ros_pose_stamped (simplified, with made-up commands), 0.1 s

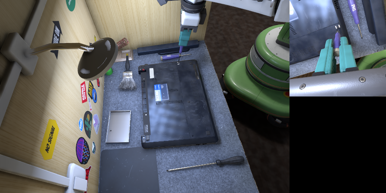R 649 -313 900, 7 -10 -99, -82 -57 0, 13. Camera 1089 -46 1353, -34 -42 -84, -65 75 -11
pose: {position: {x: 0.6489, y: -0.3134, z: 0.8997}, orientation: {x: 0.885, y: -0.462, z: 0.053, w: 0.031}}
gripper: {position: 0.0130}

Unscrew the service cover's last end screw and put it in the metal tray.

pose: {position: {x: 0.6504, y: -0.3120, z: 0.8984}, orientation: {x: 0.976, y: -0.211, z: 0.045, w: 0.042}}
gripper: {position: 0.0038}
